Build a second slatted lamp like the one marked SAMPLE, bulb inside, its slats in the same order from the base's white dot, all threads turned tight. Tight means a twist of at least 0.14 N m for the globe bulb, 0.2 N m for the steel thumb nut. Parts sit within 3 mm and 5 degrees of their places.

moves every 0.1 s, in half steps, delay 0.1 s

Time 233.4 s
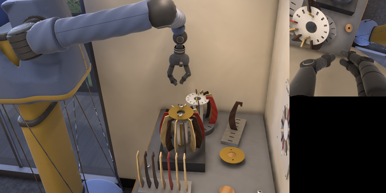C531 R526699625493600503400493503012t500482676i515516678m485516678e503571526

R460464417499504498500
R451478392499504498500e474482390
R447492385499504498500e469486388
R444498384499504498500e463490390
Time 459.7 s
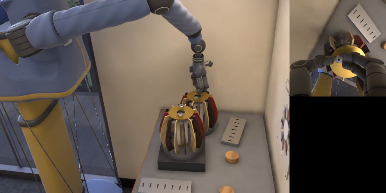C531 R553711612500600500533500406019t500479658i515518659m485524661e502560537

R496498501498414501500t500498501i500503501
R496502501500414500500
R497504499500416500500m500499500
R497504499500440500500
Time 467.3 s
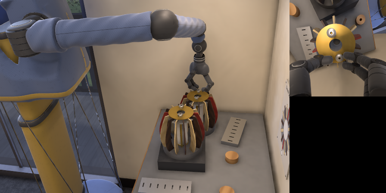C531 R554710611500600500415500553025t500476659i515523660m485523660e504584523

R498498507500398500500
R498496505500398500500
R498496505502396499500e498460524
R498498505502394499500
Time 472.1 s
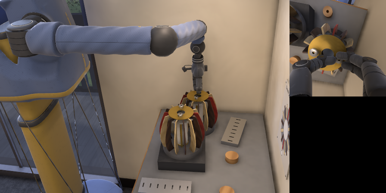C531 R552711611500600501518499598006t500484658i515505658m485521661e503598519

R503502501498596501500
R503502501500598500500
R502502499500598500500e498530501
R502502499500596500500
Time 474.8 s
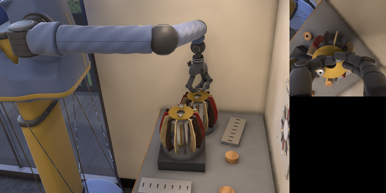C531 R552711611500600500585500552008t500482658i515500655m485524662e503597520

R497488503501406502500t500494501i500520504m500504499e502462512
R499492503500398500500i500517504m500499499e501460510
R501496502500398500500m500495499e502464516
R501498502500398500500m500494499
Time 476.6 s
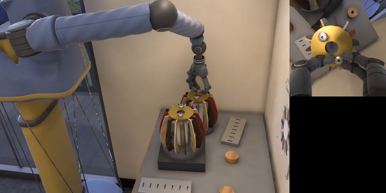C531 R553713611500600500442500582017t500479659i515518660m485520661e504576528

Rt500498499i500499500
R497498503500506500500t500503497i500497498m500494498
R497498503500512500500t500507495i500494496m500490497
R498498501500530500500m500491497
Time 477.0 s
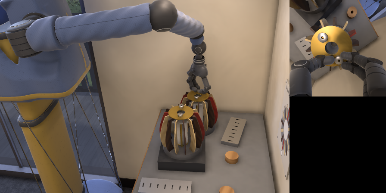C531 R553713611500600500444500583015t500480658i515516660m485520660e504576527

R498498501500550500500t500508496i500494497
R498498501500574500500t500508495i500494496m500490495
R498498501500594500500t500510495i500494496m500487494e500538489
R498498501498602501500i500494496m500485492
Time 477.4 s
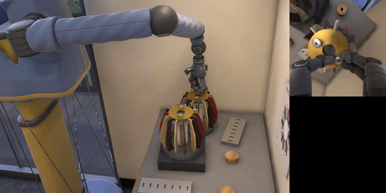C531 R552713611500600501477499597012t500482657i515513659m485521661e504581524

R499498503498602501500t500510495i500495498m500485492
R499500503500602500500t500511495i500495500m500482491
R500500500500600500500i500497501m500481490e501544491
R500500500500602500500t500512495i500500503
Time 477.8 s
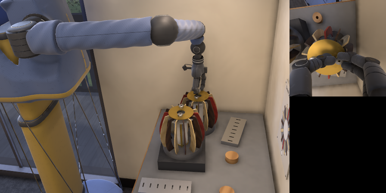C531 R552713612500600500549500587008t500484657i515507655m485521661e504590521

R500502500500602500500t500512494m500479488
R500502500500602500500t500513494i500504505m500478488e499538496
R502500499500602500500i500506505m500477487
R502500499499576498500i500508506m500478488
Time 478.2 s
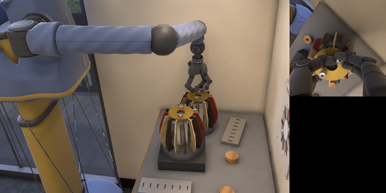C531 R551712612500600500595500531003t500486656i515501654m485521662e503598520

R504502499499536498500t500512494i500509507m500476487
R504502499i500510508m500475486
Rt500512494m500474485
R499498503500500500500i500511509m500476486
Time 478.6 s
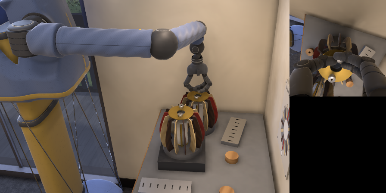C531 R551712612501600501600499498000t500487656i515498653m485521662e503601519

hold
Rm500476485
Rt500512493i500512509
hold
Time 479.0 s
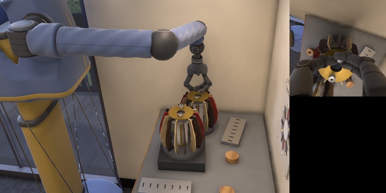C531 R551712612501600501600500498000t500488657i515499654m485521663e503601518

R497498503500500500500i500513510m500475484
hold
hold
Ri500514510m500475483
R497498503500500500500t500511493
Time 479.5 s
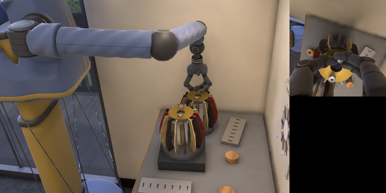C531 R551712612500600502600500498000t500488657i515499655m485521663e503601517

Rt500510493i500515510
Rt500511493i500514510m500474482
Rt500510493i500515510
R499498503t500508494i500511507m500480489
R503500501496496499500t500502498i500504502m500492496e504488518
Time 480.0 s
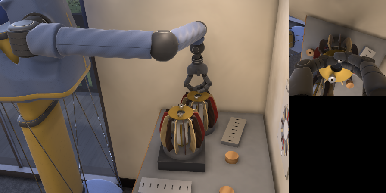C531 R551712612500600503600500498000t500488657i515499655m485521663e502601517

R504504501494490500500t500498500i500502500m500501500e504478522
R504504501496484499500t500496500i500504500m500502500e506468523
R504502499497476499500t500496500i500506501m500503500e507452521
R504498499500462500500t500495501i500508502m500504500
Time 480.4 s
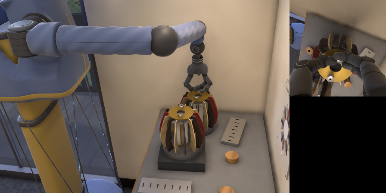C531 R551712612500600501600500505002t500486656i515498653m485523663e503597520

R503492497500444500500t500490503i500523505m500508498e502452512
R502488495500424500500t500492502i500527507m500506498e501448515
R505484496499408498500i500532508m500501498e501450515
R502490499500402500500i500519505m500496498e500458519
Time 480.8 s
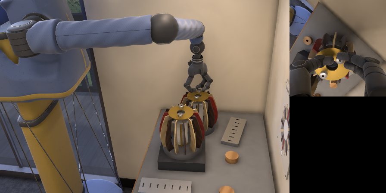C531 R551712612500600500590500544022t500477658i515513656m485529662e504585522

R501496502500400500500i500512504m500494499e501470521
R499502503500406500500i500497501
R501496502500412500500i500492500m500497500
R500498500499412498500
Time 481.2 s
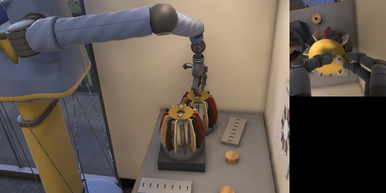C531 R552711611500600500538500593030t500475658i515532661m485525660e504578525

R501498502500406500500i500495499
R501500504500402500500
R501504504500400500500e497464535
R499508503499426498500
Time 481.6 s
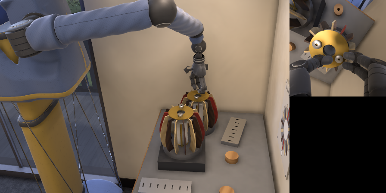C531 R553711611500600500469500595026t500475658i515523660m485523660e503571529

R499510503499466498500
R499508503
R500502500500500500500
hold
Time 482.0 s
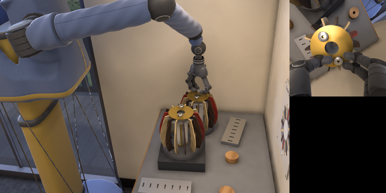C531 R553714611500600500439500579025t500475658i515523660m485523660e503567533

hold
Rt500499500m500499500
R498498505t500503500i500495500m500495500
Rt500504500
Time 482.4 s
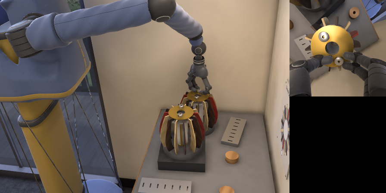C531 R553714611500600500439500579025t500475658i515523660m485523660e503567533

R499498503500502500500i500495500m500495500
Rt500504500i500495500m500495500
Ri500495500m500499500
R499498503500502500500t500499500i500495500m500500499
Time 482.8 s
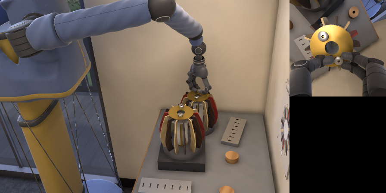C531 R553714611500600500440500580016t500480659i515517660m485518661e503568533

R499498503500506500500t500501499i500499499m500497498
R498498501500512500500t500507496i500495497m500492496
R498498501500528500500t500510495i500493496m500490496
R496498501500550500500t500510495i500492496m500490496
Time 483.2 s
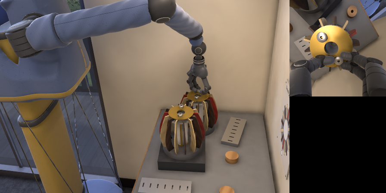C531 R553714611500600500446500584013t500481658i515515660m485518660e503568532

R496498501500574500500t500510494i500492495m500489495e504534486
R496498501500594500500t500511494m500487494
R496496501500602500500t500511494i500493496
R498496501498604501500t500513494i500493497m500484493e503550484
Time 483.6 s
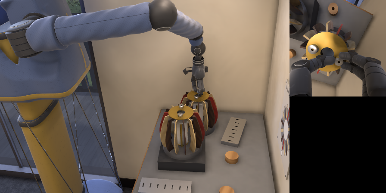C531 R552714611500600501501499600010t500482657i515511658m485519660e504575528

R498498501498604501500m500483492
R499498503500606500500e501544485
R500498500500604500500
R500498500501606502500i500499500m500480491
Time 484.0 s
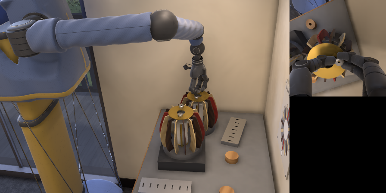C531 R552714612501600500571499571007t500484657i515507657m485520661e504584523

R499498498501604502500m500482492e501546491
R499498496501598502500i500502501m500479490
R499498496500562500500
R500500494498524501500m500478488
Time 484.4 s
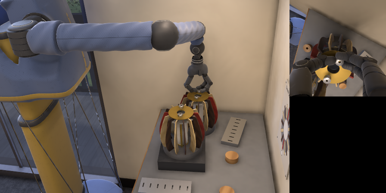C531 R552714613501600501600499508005t500484657i515503655m485522662e504593521

Ri500506504m500478489
R497500492501502502500
R498498501500500500500
hold
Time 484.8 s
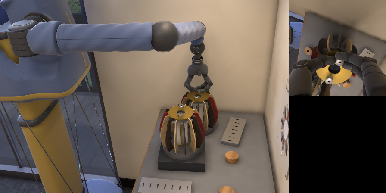C531 R552714613501600500600499504005t500485657i515503655m485522662e504594522

Ri500507504m500477487
R497498499m500476486
R499498503500500500500
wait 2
Rt500511493i500506505m500477487
Rt500511494m500479489
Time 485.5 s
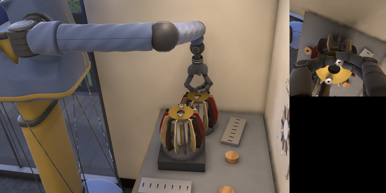C531 R552713613501600500600499505006t500484657i515504656m485522662e504594522

R497498499500498500500t500505497i500503502m500489495
R496500495501494502500t500499500i500499498m500499500e500490500
R497500492501488502500t500498500i500500498m500501500e501472504
R497500492501482502500t500497500i500502499m500502500e501472508
R496498495500468500500t500497500i500504500m500504500e499480504
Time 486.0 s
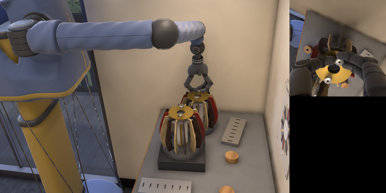C531 R552714613501600500599499510009t500483658i515506656m485523662e504591522

R498494494500452500500t500493500i500514501m500506499
R498494494500434500500t500495501i500518503
R501488496500416500500i500519504m500502499e500462513
R499492498501408502500i500515504m500497499e500458519
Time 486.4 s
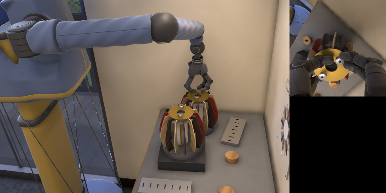C531 R552713612501600500590499543023t500477658i515516657m485528661e504585523

R499494504500412500500i500503502m500495499e500474519
R499498504500416500500i500497500
R500498500500412500500i500495500m500497500
R503496501500406500500
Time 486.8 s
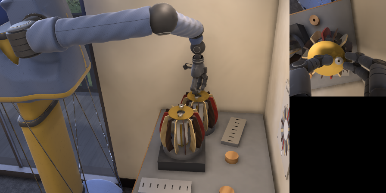C531 R552712611500600500545500590027t500476658i515527660m485525660e504578526

R501500502500402500500i500498500e499464528
R501498504500402500500
R501500504500402500500
R501504502499414498500e497470533
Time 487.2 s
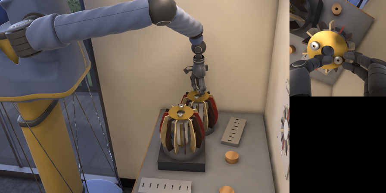C531 R553712611500600500474500597025t500476658i515523660m485523660e503569531

R499506503499452498500
R499506503500486500500
hold
R498500501500500500500
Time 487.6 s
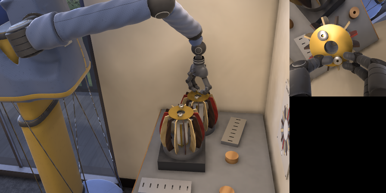C531 R553714611500600500438500579025t500476658i515523660m485523660e503565535

hold
Rt500499500
Rt500504500i500495500m500495500
hold
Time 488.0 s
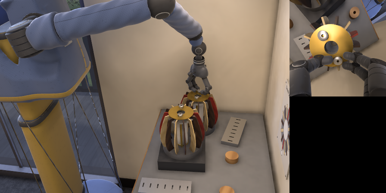C531 R553714611500600500438500579024t500476658i515523660m485523660e503565535

R499498503i500495500m500495500
R499498503500502500500t500498500i500495500m500495500
Ri500495500m500495500
R497498503i500495500m500501500
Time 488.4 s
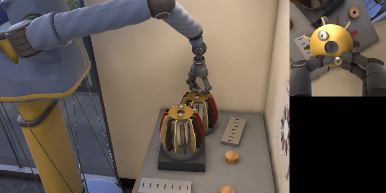C531 R553714611500600500439500579017t500478658i515517660m485517660e503565535

R499498503500502500500t500501500i500499500m500499500
R499498503500506500500t500508497i500496497m500495497
R498498501500516500500t500512495i500493496m500491496
R498498501500534500500t500509496i500494497m500493497
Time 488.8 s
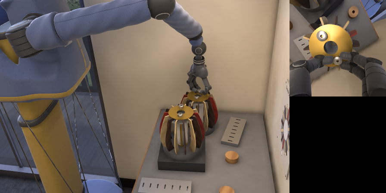C531 R553714611500600500442500581014t500478658i515514659m485516660e503566535

R499496503500554500500t500509496i500494497m500493497
R497496503500578500500t500509495i500493496m500492496e505540483
R497498503500594500500
R499498503498602501500t500510495m500490496
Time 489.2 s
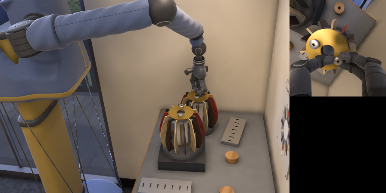C531 R553714611500600501485499599012t500480658i515512658m485516660e503571531

R499498503498604501500t500511494i500494497m500488494e504548486
R501498502500606500500t500512493m500486493
R503498501500604500500
R502498499498604501500i500497498e501546491
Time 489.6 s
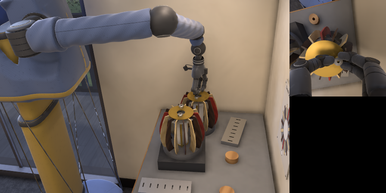C531 R552714612500600501558499582010t500481657i515508657m485518660e504581525

R504498499498604501500t500514494i500497500m500482492
R504498499500604500500
R501498496500592500500i500500501m500480490e499538490
R501500496501554502500
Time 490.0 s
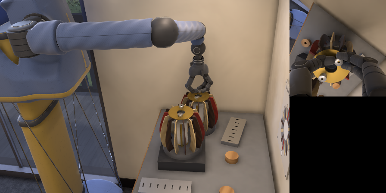C531 R553714613501600500598499520006t500483657i515504656m485519661e504591522

R501500496
Rt500512493i500504502m500481490
R498500494500502500500i500504503m500480490
hold
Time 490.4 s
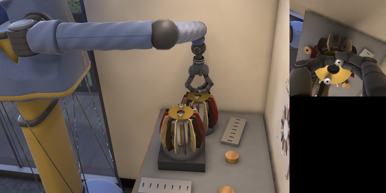C531 R553714613500600500600500506006t500483657i515503656m485520661e504593522

hold
R498498501500500500500
hold
Rm500478488
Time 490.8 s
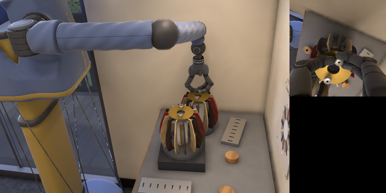C531 R553714613501600500600499506006t500483657i515504657m485520661e504593522

hold
R499498503500500500500
Ri500505503
hold
hold
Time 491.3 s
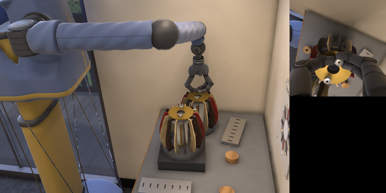C531 R553714613501600500600499507006t500483657i515504657m485520661e504592522

Rt500510494m500481489
Rt500504498i500502501m500491496
Rt500499500i500501500m500500501
Rt500498500i500502500m500501500
Rt500497500i500504500m500502500
Rt500496500i500506501m500503500
Rt500492500i500519502m500507499
R498498501t500495500i500520503m500507499
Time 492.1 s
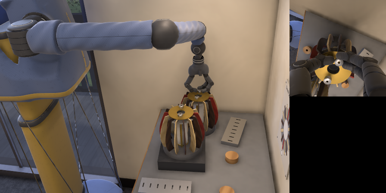C531 R553714613501600500600499506012t500479658i515505656m485523661e504592523

Rt500497501i500522503
Ri500508502m500499500
Ri500501501m500495500
R497496499i500496501
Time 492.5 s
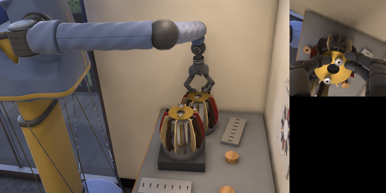C531 R553714613501600500600499506032t500474659i515528660m485529660e504593522

R498496494500502500500i500497500
R498480494500500500500e501480497
R498462494500492500500e500446506
R495462491500460500500e498438505
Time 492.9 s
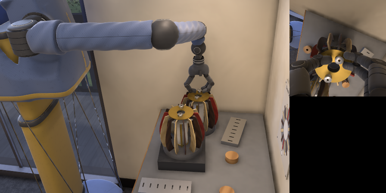C531 R553712611501600500600499506028t500474659i515524660m485524660e504591521

R492478484500426500500e497448497
R488496477499408503500e496464495
R493490475500404500500e495458493
R490498478500408500500e497478491
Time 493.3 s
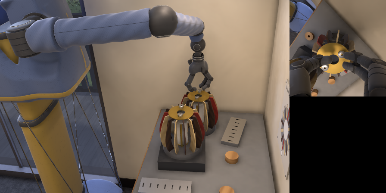C531 R552707608500600500586500551028t500474659i515524660m485524660e503578520

R491498480500412500500e497484491
R491498480500412500500
R491498480500410500500
R492498477498406501500e494460502
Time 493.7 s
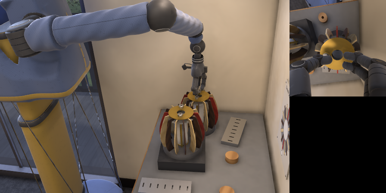C531 R550708603500600500535499594028t500474659i515524660m485524660e502572518

R489496476498404501500e494456506
R490496478500404500500e493458505
R490498478500408500500e493464505
R491506482500424500500e496478508
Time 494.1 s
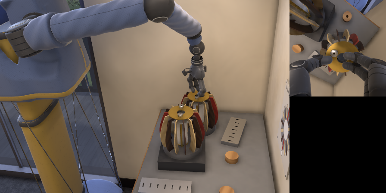C531 R548708597500600500466500594028t500474659i515524660m485524660e500562518

R496520489500452500500e503508501
R497528497500476500500e507534495
R498530501
R499522503
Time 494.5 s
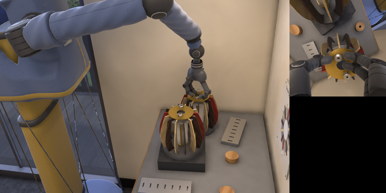C531 R548711594500600500432500573028t500474659i515524660m485524660e500561518

R499506503
hold
hold
R496500501t500504500i500496500m500495500
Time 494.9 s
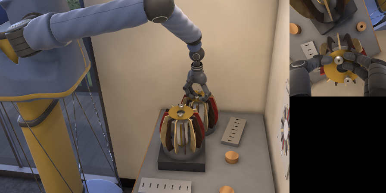C531 R548714594500600500431500573027t500474658i515524660m485523660e500563518

R496498501
R496498501i500496500m500495500
R496498501500502500500t500503500i500496500m500495500
Rt500503500i500496500m500495500
